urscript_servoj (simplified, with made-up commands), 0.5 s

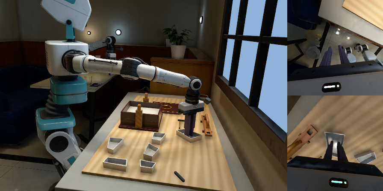R joints 93 56 -113 44 -74 77 -110, 520 -576 34, 0 0 -100, -99 -11 0, 17. L joints 85 62 -68 113 -85 107 49, 407 294 183, 1 0 -100, -5 -100 0, 28. Torso joints 351. Base. Camera -151 -1390 519, 43 86 -27, 90 -44 4
right: servoj([1.6186, 0.9709, -1.9802, 0.7720, -1.2852, 1.3359, -1.9196])
right: rq_move(222)
left: servoj([1.4856, 1.0766, -1.1784, 1.9744, -1.4867, 1.8751, 0.8523])
left: rq_move(199)
set_torso([0.351])
set_base([0.000, 0.000, 0.0000])

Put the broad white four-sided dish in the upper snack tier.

right: servoj([1.6189, 0.9691, -1.9784, 0.7693, -1.2857, 1.3368, -1.9197])
right: rq_move(166)
set_base([0.000, 0.000, -0.0002])
